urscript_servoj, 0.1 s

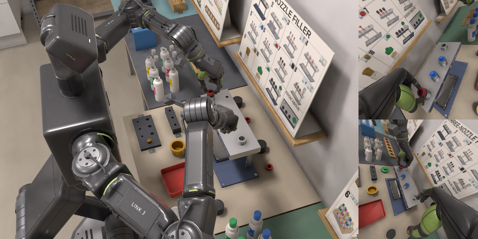R joints 102 63 -73 131 -86 75 -149, 372 -160 316, -1 -1 -100, 76 65 -1, 72, tips 15 3 125, 24 90 126, 6 90 126, -10 40 66, -22 39 59. L joints 86 50 -78 121 69 -70 44, 452 112 221, -3 -4 -100, -87 49 1, 11, tips 15 -28 124, 15 -63 125, 7 -45 62, -10 -42 56, -22 -42 51. Torso joints 384. Base. Camera 126 -814 1151, 15 66 -74, 96 -27 -5
servoj([1.7751, 1.1062, -1.2729, 2.2779, -1.4998, 1.3155, -2.6074]) # right
rq_move(63) # right
set_thumb([0.015, 0.003, 0.125]) # right
set_index([0.024, 0.090, 0.126]) # right
set_middle([0.006, 0.090, 0.126]) # right
set_ring([-0.010, 0.040, 0.066]) # right
set_little([-0.022, 0.039, 0.059]) # right
servoj([1.4930, 0.8744, -1.3555, 2.1090, 1.2108, -1.2225, 0.7692]) # left
rq_move(226) # left
set_thumb([0.015, -0.028, 0.124]) # left
set_index([0.015, -0.063, 0.125]) # left
set_middle([0.007, -0.045, 0.062]) # left
set_ring([-0.010, -0.042, 0.056]) # left
set_little([-0.022, -0.042, 0.051]) # left
set_torso([0.384])
set_base([0.000, 0.000, 0.0000])

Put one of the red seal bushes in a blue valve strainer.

rq_move(62) # right
set_middle([0.006, 0.091, 0.126]) # right
set_little([-0.021, 0.039, 0.059]) # right
servoj([1.4865, 0.8758, -1.3587, 2.1123, 1.2013, -1.2177, 0.7721]) # left
rq_move(255) # left
set_thumb([0.016, -0.038, 0.121]) # left
set_index([0.017, -0.054, 0.123]) # left
set_ring([-0.010, -0.042, 0.057]) # left
set_little([-0.021, -0.041, 0.051]) # left
set_base([0.000, 0.000, 0.0001])
